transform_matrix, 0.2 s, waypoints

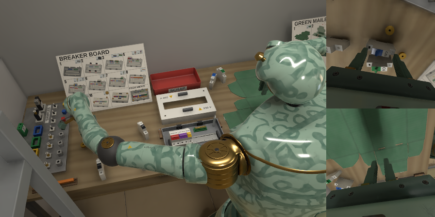R 361 -251 953, 0 0 -100, -95 32 0, 18. L 581 503 877, 0 0 -100, 97 -24 0, 64. Base. Camera -158 508 1761, 60 -30 -74, -49 -87 -5
right matrix: -0.318 -0.948 -0.004 0.361 -0.948 0.318 0.003 -0.251 -0.001 0.004 -1.000 0.953; gripper: 0.018
left matrix: 0.244 0.970 -0.002 0.581 0.970 -0.244 -0.003 0.503 -0.004 -0.001 -1.000 0.877; gripper: 0.064
base: 0.000 0.000 0.000

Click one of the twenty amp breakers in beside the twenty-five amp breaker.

left matrix: 0.244 0.970 0.000 0.581 0.970 -0.244 -0.003 0.503 -0.003 0.001 -1.000 0.862
